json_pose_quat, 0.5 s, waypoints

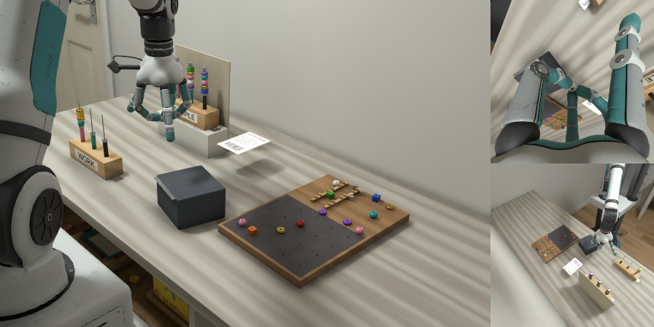R 528 316 172, 0 -1 -100, 99 -17 1, 11, tips 0 -14 132, 98 -32 142, 8 11 132, -7 11 132, -93 -30 144. Base. Camera -111 -565 622, 64 62 -46, 71 -70 3
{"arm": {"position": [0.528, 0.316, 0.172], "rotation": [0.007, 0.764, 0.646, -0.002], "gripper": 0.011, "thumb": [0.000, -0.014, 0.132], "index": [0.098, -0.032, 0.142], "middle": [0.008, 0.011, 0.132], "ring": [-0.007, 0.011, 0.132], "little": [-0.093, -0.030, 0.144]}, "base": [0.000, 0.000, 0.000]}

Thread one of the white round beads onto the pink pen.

{"arm": {"position": [0.493, 0.457, 0.185], "rotation": [0.001, 0.732, 0.682, 0.000], "gripper": 0.000, "thumb": [0.000, -0.009, 0.128], "index": [0.100, -0.032, 0.140], "middle": [0.004, 0.006, 0.128], "ring": [-0.005, 0.006, 0.129]}}
